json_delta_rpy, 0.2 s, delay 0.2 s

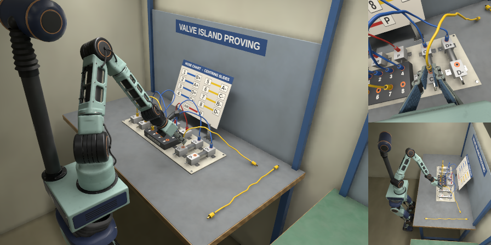R 546 135 98, 64 -1 -76, -1 -100 0, 16. Base. Camera -270 -838 899, 57 67 -48, 77 -64 2

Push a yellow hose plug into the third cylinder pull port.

{"arm": {"position": {"x": -0.5, "y": 0.7, "z": -4.2}, "rotation": {"roll": 0.3, "pitch": -0.2, "yaw": 0.0}, "grip": 0.00}}
